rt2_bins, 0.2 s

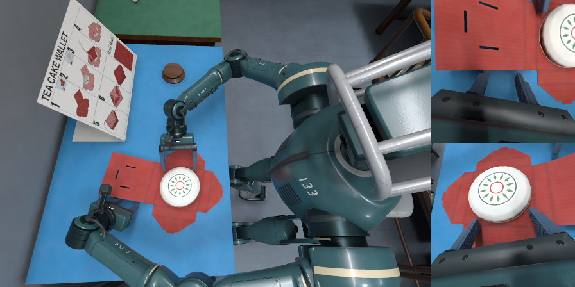R 424 -74 16, -6 72 -69, 100 8 0, 99. L 583 62 22, -18 -43 -88, -94 35 2, 50. Base. Camera 346 161 798, -6 -39 -92, -100 -1 7

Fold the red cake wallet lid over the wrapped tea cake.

0 128 128 128 128 128 128 26 130 127 129 108 124 123 158 128 128 128
